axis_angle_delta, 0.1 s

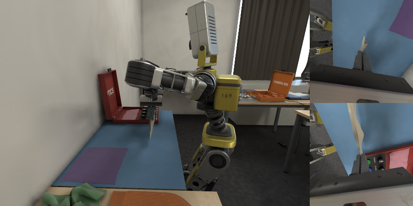R 341 6 137, 0 1 -100, 95 31 0, 2. L 290 178 138, 0 0 -100, 95 31 0, 2. Base. Camera -20 959 466, 33 -90 -28, -94 -35 0

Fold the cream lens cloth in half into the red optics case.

right position: 0.1 0.0 0.4; gripper: 0.4
left position: 0.2 0.0 0.4; rotation: 0.97 -0.05 -0.25 0.1; gripper: 0.0
base: 0.0 0.0 0.0
